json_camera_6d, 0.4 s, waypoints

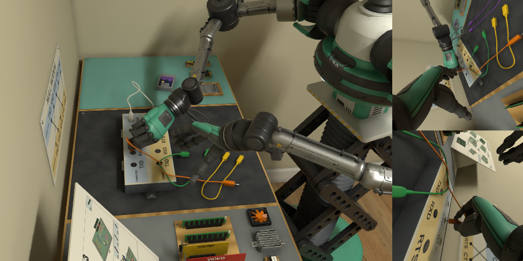R -174 37 1118, -82 44 35, -12 48 -87, 0, tips 8 37 124, 16 57 126, 7 45 63, -10 43 56, -22 42 51. L -20 72 943, -68 66 33, 25 62 -74, 96, tips 15 12 123, 21 -106 124, 4 -106 125, -13 -107 122, -28 -104 102. Base. Camera 1629, 7 -78 -63
{"right": {"position": [-0.174, 0.037, 1.118], "rotation": [0.556, 0.758, 0.342, -0.117, 0.479, -0.870], "gripper": 0.000, "thumb": [0.008, 0.037, 0.124], "index": [0.016, 0.057, 0.126], "middle": [0.007, 0.045, 0.063], "ring": [-0.010, 0.043, 0.056], "little": [-0.022, 0.042, 0.051]}, "left": {"position": [-0.020, 0.072, 0.943], "rotation": [0.693, 0.420, 0.586, 0.251, 0.621, -0.742], "gripper": 0.096, "thumb": [0.015, 0.012, 0.123], "index": [0.021, -0.106, 0.124], "middle": [0.004, -0.106, 0.125], "ring": [-0.013, -0.107, 0.122], "little": [-0.028, -0.104, 0.102]}, "base": [0.000, 0.000, 0.000]}

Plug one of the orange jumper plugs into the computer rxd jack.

{"right": {"position": [-0.175, 0.040, 1.121], "rotation": [0.558, 0.755, 0.344, -0.121, 0.484, -0.867], "gripper": 0.000, "thumb": [0.016, 0.057, 0.117], "index": [0.020, 0.037, 0.117], "middle": [0.006, 0.045, 0.062], "ring": [-0.010, 0.043, 0.056], "little": [-0.022, 0.042, 0.050]}, "left": {"position": [-0.021, 0.073, 0.943], "rotation": [0.694, 0.419, 0.585, 0.251, 0.621, -0.742], "gripper": 0.096, "thumb": [0.015, 0.012, 0.123], "index": [0.021, -0.106, 0.124], "middle": [0.004, -0.106, 0.125], "ring": [-0.013, -0.107, 0.122], "little": [-0.028, -0.104, 0.102]}, "base": [0.000, 0.000, 0.000]}
